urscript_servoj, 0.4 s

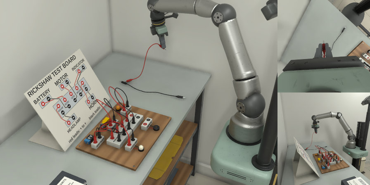R joints 34 29 22 75 -19 85 -53, 541 -223 235, -14 -13 -98, -66 75 0, 10. Torso joints 441. Camera -100 1265 1048, 39 -73 -56, -89 -46 -2
servoj([0.5977, 0.4979, 0.3802, 1.3016, -0.3398, 1.4904, -0.9236])
rq_move(231)
set_torso([0.441])

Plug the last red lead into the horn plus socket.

servoj([0.8496, 0.2691, 0.4291, 1.6806, -0.1878, 1.2462, -1.1483])
rq_move(254)
set_torso([0.440])
